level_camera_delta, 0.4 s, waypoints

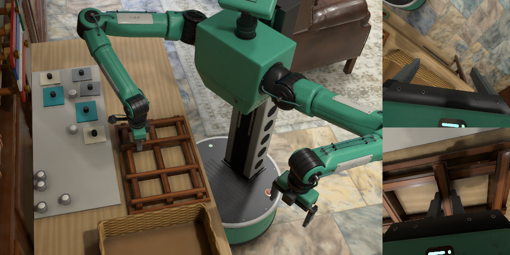R -139 1367 1154, 0 100 0, -24 0 97, 21. L 341 1135 729, 0 100 0, 70 0 -72, 110. Base. Camera 2195, 4 74 67, 100 -5 0

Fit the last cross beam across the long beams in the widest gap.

R501517499500500500479 L500500500500500500500 B500500500
